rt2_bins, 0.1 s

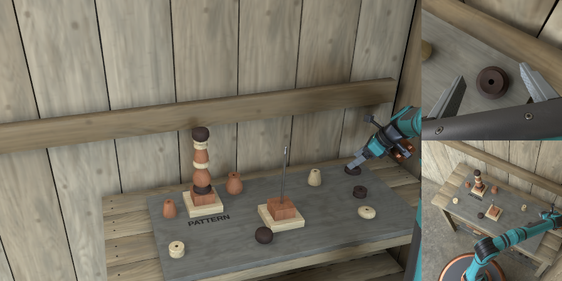R 771 3 845, 26 56 -79, 91 -42 0, 80. Camera -521 342 1602, 87 11 -48, 11 -99 -2

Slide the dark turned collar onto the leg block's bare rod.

0 127 129 120 128 128 128 70
